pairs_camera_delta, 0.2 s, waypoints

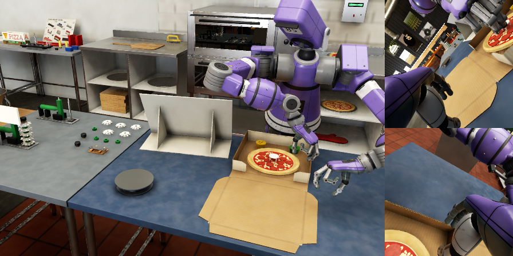R 439 104 1354, -13 85 51, 84 36 -40, 44, tips 15 17 124, 23 76 126, 6 77 125, -10 40 66. L 461 209 1164, -40 89 23, 88 44 -16, 45, tips 15 -17 124, 24 -77 125, 6 -77 125, -10 -40 66. Base. Camera 1570, 1 -91 -41

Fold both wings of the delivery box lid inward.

R: position x=+28 y=+10 z=-6 rotation rx=-3.0 ry=-4.9 rz=-8.7 grip=-1 thumb thumb_x=+0 thumb_y=+0 thumb_z=+0 index index_x=+0 index_y=+0 index_z=+0 ring ring_x=+0 ring_y=+0 ring_z=+1 | L: position x=-1 y=+35 z=-14 rotation rx=-0.6 ry=+2.1 rz=+7.6 grip=-1 thumb thumb_x=+0 thumb_y=+0 thumb_z=+0 index index_x=+0 index_y=+0 index_z=+0 ring ring_x=+1 ring_y=+0 ring_z=+0 | base forward=+0 left=+0 turn_left=+0.0
